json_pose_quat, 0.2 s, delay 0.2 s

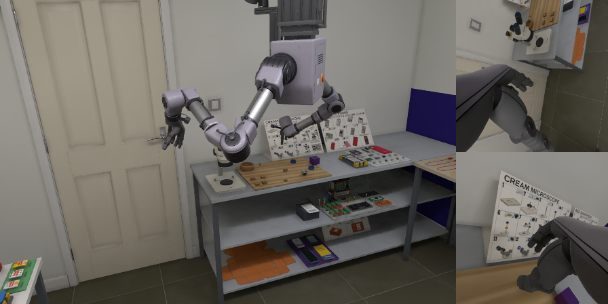R 237 -600 967, 18 -23 -96, 5 -97 24, 54, tips 15 12 124, 24 81 125, 5 81 125, -11 40 66, -27 38 59. L 451 359 1212, 34 25 -91, -12 97 23, 96, tips 15 12 123, 26 -106 124, 5 -106 125, -16 -106 122, -40 -102 103. Base. Camera -341 1468 1639, 41 -85 -33, -91 -42 -5
{"right": {"position": [0.237, -0.600, 0.967], "rotation": [0.120, 0.988, 0.037, 0.085], "gripper": 0.054, "thumb": [0.015, 0.012, 0.124], "index": [0.024, 0.081, 0.125], "middle": [0.005, 0.081, 0.125], "ring": [-0.011, 0.040, 0.066], "little": [-0.027, 0.038, 0.059]}, "left": {"position": [0.451, 0.359, 1.212], "rotation": [0.180, -0.037, 0.975, 0.122], "gripper": 0.096, "thumb": [0.015, 0.012, 0.123], "index": [0.026, -0.106, 0.124], "middle": [0.005, -0.106, 0.125], "ring": [-0.016, -0.106, 0.122], "little": [-0.040, -0.102, 0.103]}, "base": [0.000, 0.000, 0.000]}

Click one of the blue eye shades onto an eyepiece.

{"right": {"position": [0.194, -0.654, 0.873], "rotation": [0.022, 0.995, 0.095, 0.019], "index": [0.023, 0.082, 0.125], "ring": [-0.012, 0.040, 0.065], "little": [-0.027, 0.037, 0.059]}, "left": {"index": [0.025, -0.106, 0.124], "ring": [-0.017, -0.106, 0.122], "little": [-0.040, -0.103, 0.103]}}
